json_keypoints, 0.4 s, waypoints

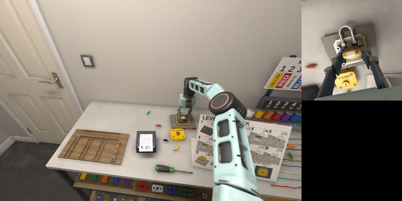R 709 0 67, 0 0 -100, 14 -99 0, 54. Base. Camera 5 146 773, 77 10 -63, 13 -99 0
{"arm": {"points": [709.0, -0.2, 187.2, 704.0, 36.8, 67.2, 714.4, -36.9, 67.1]}, "base": [0.0, 0.0, 0.000]}

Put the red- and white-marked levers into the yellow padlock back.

{"arm": {"points": [709.1, -1.2, 186.2, 703.2, 42.4, 66.6, 715.2, -42.4, 65.8]}, "base": [0.0, -0.2, 0.000]}
